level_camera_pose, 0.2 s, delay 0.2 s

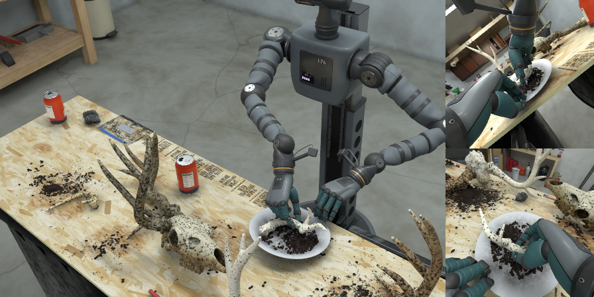R 121 1158 1159, 33 89 -32, -56 -8 -82, 6, tips 16 32 124, 16 61 125, 7 45 63, -10 42 56, -22 42 51. L 197 1177 1204, -49 81 -33, 66 59 46, 0, tips 15 -39 123, 20 -51 125, 4 -51 124, -13 -48 121, -28 -50 110. Camera 2036, -4 61 79, 100 7 0
R530790540533589468444492418006t500500500i500500500m500500500r500500500l500500500 L549794551451581467566559546000t500500500i500500500m500500500r500500500l500500500

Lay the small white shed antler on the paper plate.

R530790538533589468444491417000t502522492i503479492 L547794548453581465565559548021t500514501i500488500m500487500r500486500l500486500
